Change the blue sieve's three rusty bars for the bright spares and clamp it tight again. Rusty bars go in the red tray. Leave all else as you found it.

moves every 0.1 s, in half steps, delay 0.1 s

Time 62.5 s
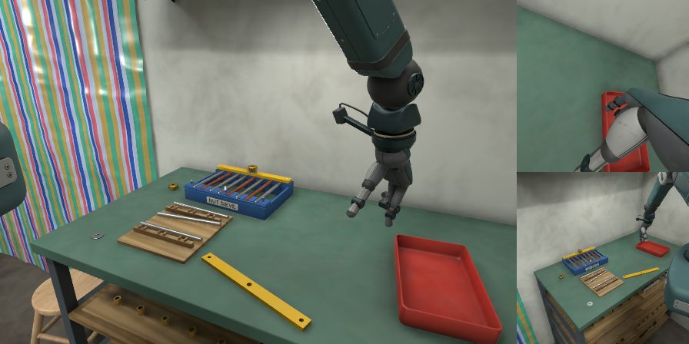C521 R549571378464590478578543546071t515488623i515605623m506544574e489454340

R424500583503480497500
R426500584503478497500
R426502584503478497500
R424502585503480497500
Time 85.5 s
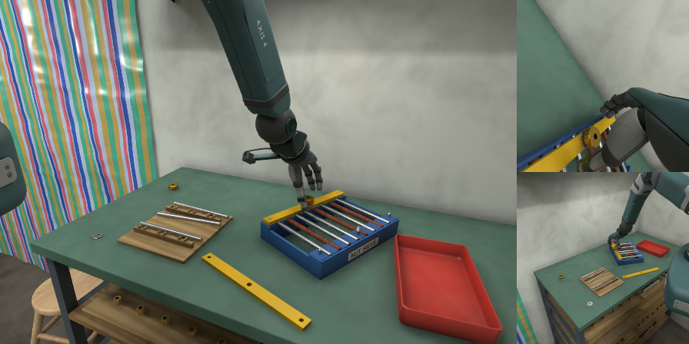C521 R531581421525597497545491589081t515498624i524595625m506595625e475458360

R509498505513524519500
R509498505512524517500
R509498505512524517500
R507498504510522516500
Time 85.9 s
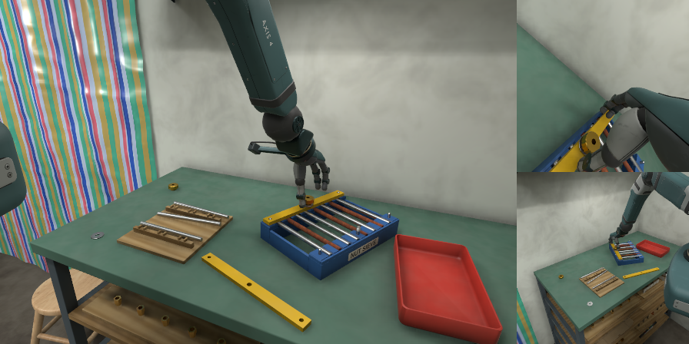C521 R532581422512599502561490578081t515499624i524595625m506595625e476459359

hold
hold
hold
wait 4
R520498501498500499500
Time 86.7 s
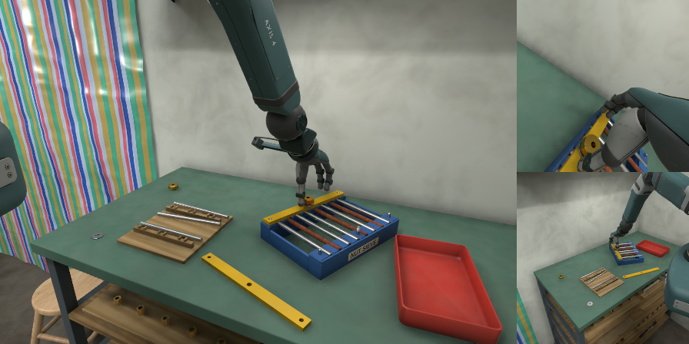C521 R533581423507600505568491573081t515499624i524595625m506595625e476459359

R541498503497500497500
R545500514
R537500528
R517500540503500500500t502505501
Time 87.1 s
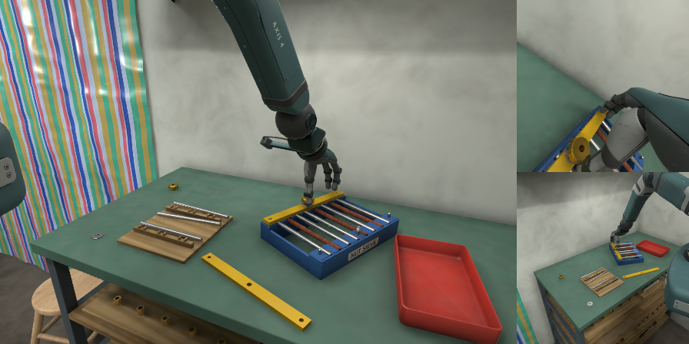C521 R540580424508600504568492573085t512495623i524595625m506595625e478464359

R496500543504500501500
R475500531505500504500t509504502
R460500514t513501501
R456502490503502503500t511496500
